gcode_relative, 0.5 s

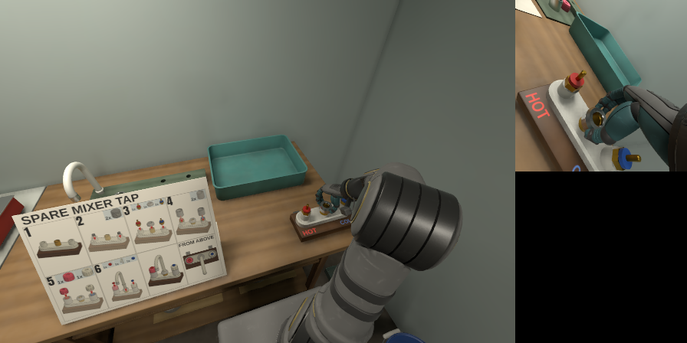R 378 -218 86, 0 -1 -100, 97 26 -1, 35, tips 12 14 104, 20 62 105, 5 62 105. Base. Camera 18 133 656, 70 -22 -68, -30 -95 0

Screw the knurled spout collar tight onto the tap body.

G91 G1 X-1.2 Y-0.2 Z-0.4 A0.2 B0.0 C-33.1 S19.8
M100 (thumb) 0.0 1.2 -1.1
M100 (index) 0.0 -1.0 -1.0
M100 (middle) -0.2 -1.0 -1.0
